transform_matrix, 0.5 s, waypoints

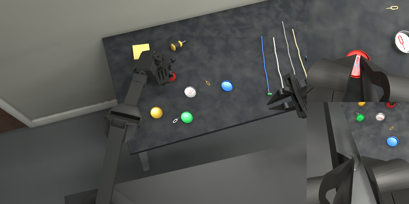R 303 -173 959, 5 57 -82, 100 -8 1, 16. L 577 114 812, -1 -47 -89, -100 4 -1, 8. Camera 56 298 1804, 38 -8 -92, -22 -98 -1
right matrix: 0.054 0.997 0.054 0.303 0.816 -0.075 0.573 -0.173 0.576 0.013 -0.818 0.959; gripper: 0.016
left matrix: -0.036 -0.999 -0.011 0.577 -0.884 0.037 -0.465 0.114 0.465 -0.007 -0.885 0.812; gripper: 0.008

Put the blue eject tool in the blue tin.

right matrix: 0.054 0.997 0.055 0.303 0.815 -0.075 0.574 -0.173 0.577 0.014 -0.817 0.959
left matrix: 0.008 -1.000 -0.017 0.571 -0.891 0.001 -0.455 0.105 0.455 0.019 -0.891 0.825; gripper: 0.000
